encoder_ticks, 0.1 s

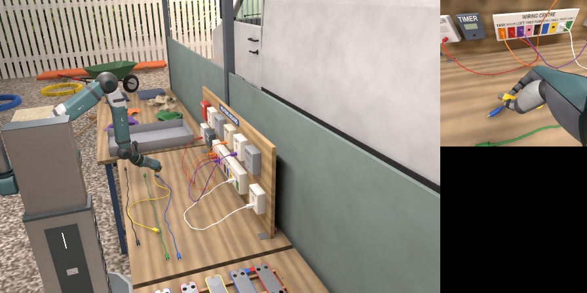R joints 76 51 130 -48 62, 214 -459 73, 61 -24 -76, -51 -85 -14, 4, tips 16 33 124, 16 60 125, 7 45 63. Torso joints 707. Base. Camera -1572 -316 964, 88 -25 -40, -29 -96 -4
2911,2633,3529,1503,2751,4,16,33,124,16,60,125,7,45,63,707,0,0,2048

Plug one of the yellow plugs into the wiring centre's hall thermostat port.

2951,2637,3540,1483,2749,0,17,41,122,17,52,123,7,45,63,707,0,0,2048
